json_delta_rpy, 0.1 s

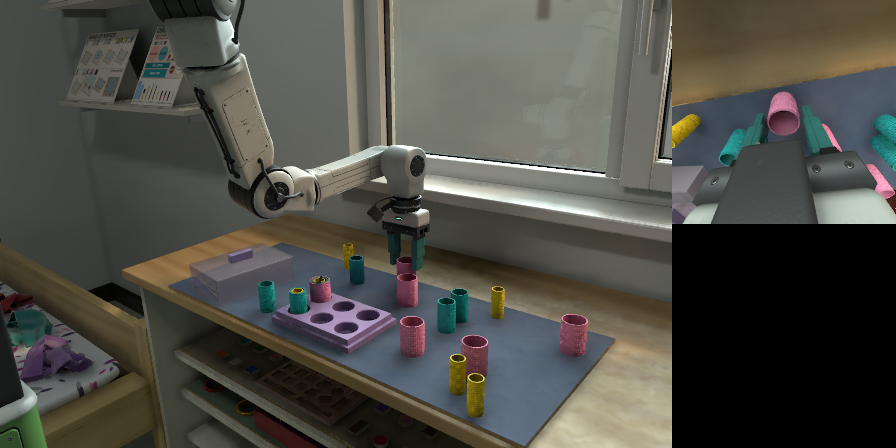R 792 -30 66, 0 0 -100, 0 -100 0, 50. Base. Camera -179 -735 549, 69 65 -31, 67 -74 -5

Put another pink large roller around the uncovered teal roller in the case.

{"arm": {"position": {"x": -0.2, "y": -0.1, "z": -0.8}, "grip": 0.45}}
